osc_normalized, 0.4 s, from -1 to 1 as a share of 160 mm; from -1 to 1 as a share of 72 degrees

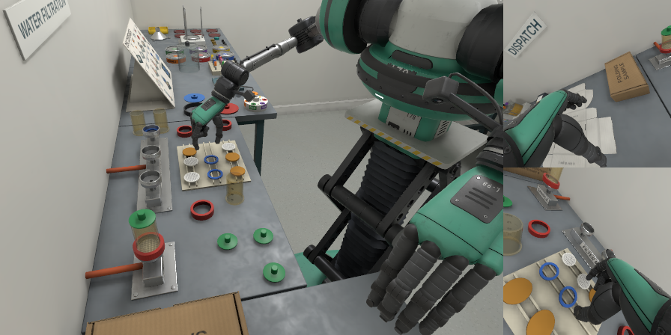R 352 -393 75, 2 -1 -100, 100 1 2, 36, tips 15 12 124, 15 81 125, 7 44 74, -10 40 66, -21 39 59. L 439 270 287, 1 0 -100, -100 0 -1, 96, tips 15 12 123, 21 -106 124, 4 -106 125, -13 -107 122, -28 -104 102. Camera 714 330 585, -48 -64 -60, -82 57 3

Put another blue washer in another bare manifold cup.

[-0.025, 0.037, -0.040, 0.005, -0.003, 0.026, 0.25, 0.000, 0.000, 0.000, 0.000, 0.000, 0.000, 0.000, 0.000, 0.000, 0.000, 0.000, 0.000, 0.000, 0.000, 0.000, 0.000, 0.000, 0.000, 0.000, 0.000, 0.000, -1.00, 0.000, 0.000, 0.000, 0.000, 0.000, 0.000, 0.000, 0.000, 0.000, 0.000, 0.000, 0.000, 0.000, 0.000, 0.000]
